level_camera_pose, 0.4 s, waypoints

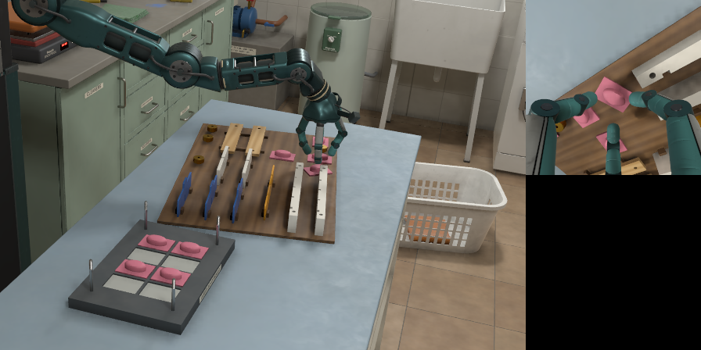R 196 739 1675, 5 100 2, -93 6 -37, 49, tips 0 -33 152, 28 16 152, -29 17 152. Base. Camera 800, 3 44 90, 100 -8 0
R549685669505600502407506463049t500500500i500500500m500500500 B500500500

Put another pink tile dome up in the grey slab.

R549694669506600502407506463049m501500500
